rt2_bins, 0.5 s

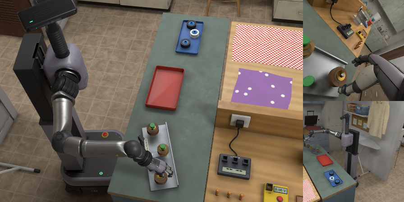R 493 -504 1006, 0 0 -100, 97 -26 0, 69, tips 12 -1 104, 20 80 105, 5 80 105, -8 34 56. Base. Camera 560 -1156 2381, -6 60 -80, 100 1 -7

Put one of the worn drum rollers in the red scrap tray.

0 127 130 94 128 128 128 37 128 128 128 128 128 128 128 128 128 128 128 128 128 128 128
